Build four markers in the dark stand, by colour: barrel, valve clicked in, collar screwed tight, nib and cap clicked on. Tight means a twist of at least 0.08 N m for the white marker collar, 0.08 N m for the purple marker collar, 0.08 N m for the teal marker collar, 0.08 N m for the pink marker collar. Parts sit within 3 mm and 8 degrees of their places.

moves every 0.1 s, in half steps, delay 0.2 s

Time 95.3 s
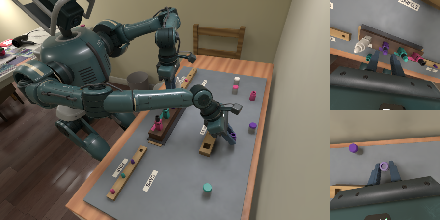C542 R549636361554583486474500403024e445582360 L496612409500600500468500405040e497567484

R488492512500504500500 L581482546498488492500
R474482525500506500500 L592508552498486492500e506504546
R455470541500510500500 L596526555498486492500e506510546
R439460555500514500500 L595534553500486491500
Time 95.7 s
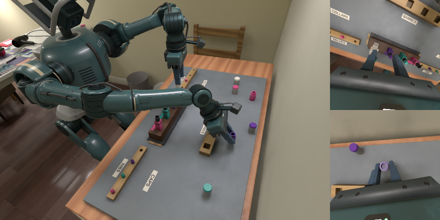C542 R548635362554583485473500404024e445581359 L507605415504600499473501404044e498566489

R430456563500516500500e478428490 L592538552500486491500
R427456567501518502500 L592538552499486489500
R424456569501518502500 L593538554498486490500
R425456570498518501500 L593538554498486490500
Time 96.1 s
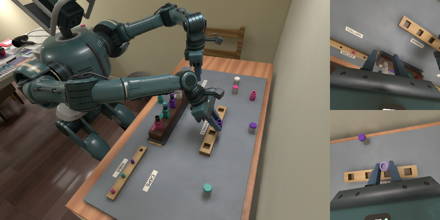C542 R534627375553583480463500407024e439564355 L530613428511599500485501401044e499571499

R425454570500518500500 L595538553499486489500
R425454570501518502500 L595536553499486489500e503514505
R425454570501518502500 L595536553500486491500e500514500
R425458570499518503500 L592536552500488491500e501518493
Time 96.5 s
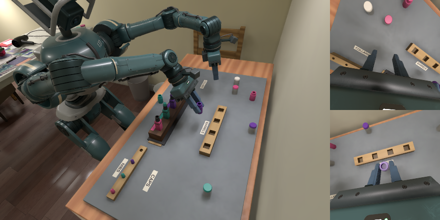C542 R518617390550583473451500413024e435553358 L550621440517598500495501400044e500575502

R425464572501518502500 L589536549499488489500
R431478565500518500500e494462545 L583534545499488489500
R453500546500512500500 L561528531499490494500
R476518524 L537522518500494496500
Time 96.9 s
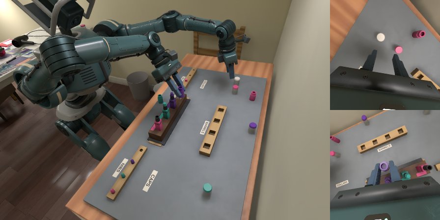C542 R502609404545583467440500420024e433544366 L570629451524597502505501400044e501579499

R491518509501502502500 L519512507
R497508504 L507504501499500498500
hold
hold
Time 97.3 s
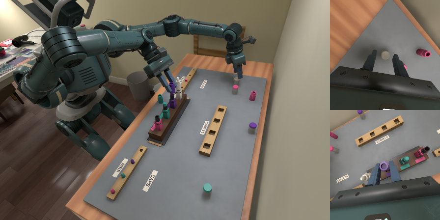C542 R497612409543583465437500422024e434544368 L577633455526597503509501400044e501582496

L499500498
hold
R500498500
R498496501
hold
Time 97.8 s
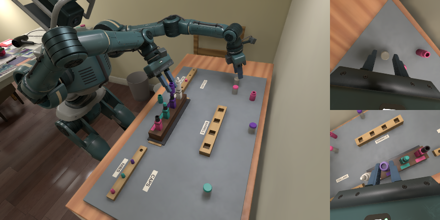C542 R497612409543583465437500422024e434544368 L577632455526597503509500400044e501582496

hold
hold
R500508500 L496510497500500500495
R497516499 L496518495
R498520501 L496528497
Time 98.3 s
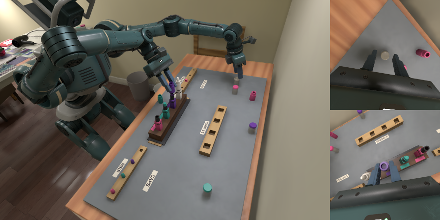C542 R497612409543583465437500422024e434543368 L577633455526597503509500400044e501582497

R500518500 L499532498
R500514500 L499532498
R500512500 L499524498500500500475
R500510500 L500512500
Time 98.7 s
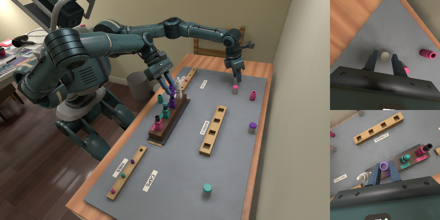C542 R497615409543583465437500422024e435545369 L576639454526597503509500400039e501584497

R500510500
L500502500
R500502500 L500500500
L500490500
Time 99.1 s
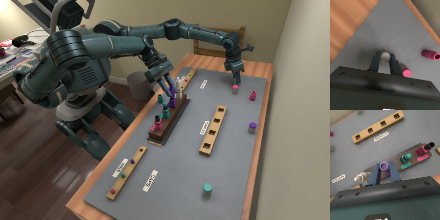C542 R497617409543583465437500422024e436546369 L576641454526597503509500400025e501586497

L500478500
L500472500
L500474500
L500484500
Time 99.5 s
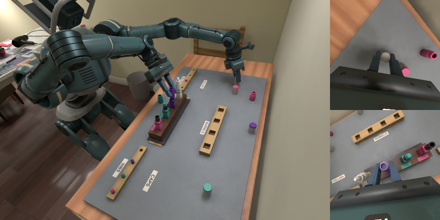C542 R497617409543583465437500422024e436546369 L576637454526597503509500400025e501584497

hold
hold
hold
R500508500
R500512500500500500513
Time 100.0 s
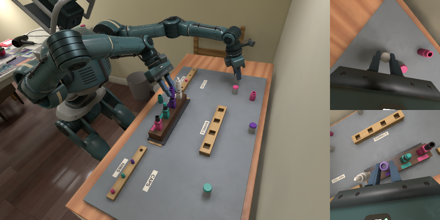C542 R497617409543583465437500422024e436546369 L576635454526597503509500400025e501583497

R500510500
hold
R500502500
hold
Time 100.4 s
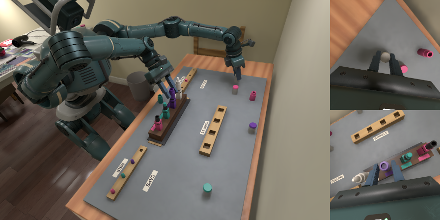C542 R497619409543583465437500422037e436546369 L576635454526597503509500400025e501583497

R500500500504500505500
R500500500509500509500
R500502500514500516500
R498502501517500523500
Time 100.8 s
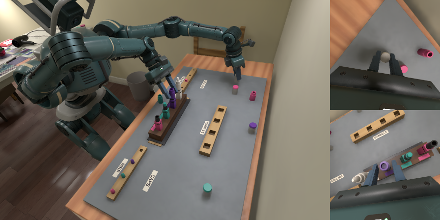C542 R497619409541585467437500422037e436547367 L576635454526597503509500400025e501583497

R498500501521500526500
R498500501522500527500
R498500501522500527500
R497500504522500527500
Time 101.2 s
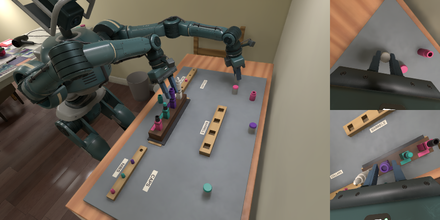C542 R496619409524595480437500422037e437552363 L576635454526597503509500400025e501583497

R498500501521500526500
R498500501520500524500
R498500501516500519500
R499498503510494513500
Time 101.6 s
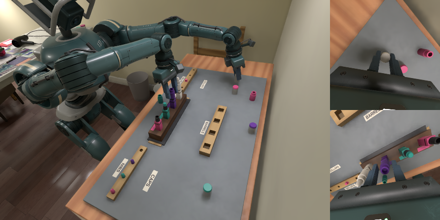C542 R496619409508599494437500422037e439557361 L576635454526597503509500400025e501583497

R498498501505458506500
R500500500501418502500
R502500499500398500500
R500500500500394500500
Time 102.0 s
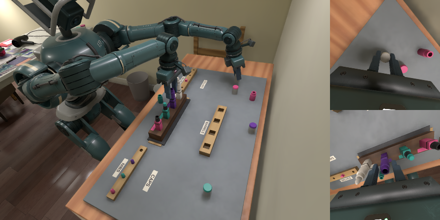C542 R496619410500600500463500407037e440562359 L576635454526597503509500400025e501583497

R500500500502394499500
R500500500502396499500
R500502500500396500500e502506499
R500500500500394500500
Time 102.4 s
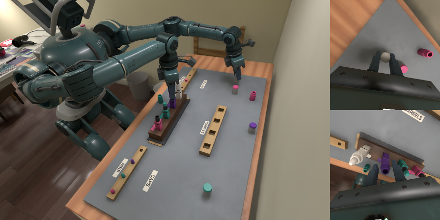C542 R496619410500600500529500404037e441564359 L576635454526597503509500400025e501583497

R500500500500394500500
R500500500501394502500
R500500500501394502500
R500500500502396499500
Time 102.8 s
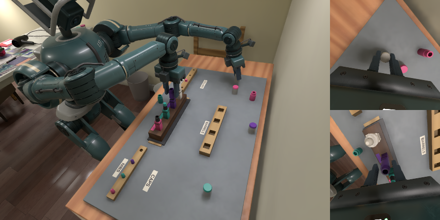C542 R496619410500600500588500452037e441567358 L576635454526597503509500400025e501583497

R500500500502396499500
R500500500500396500500
R500500500500394500500
R500502500501394502500
